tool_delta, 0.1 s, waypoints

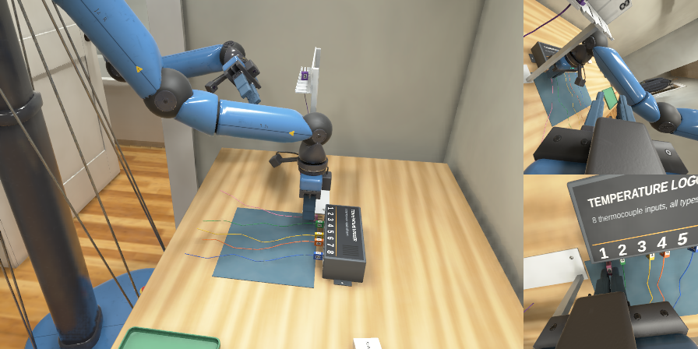R 117 571 806, 0 100 0, -15 0 -99, 7. L -27 318 937, 25 22 -94, -58 -75 -33, 26. Base. Camera 609, 0 50 87, 100 0 0

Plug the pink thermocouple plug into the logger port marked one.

R500500500500501500493 L500500501 B500499500
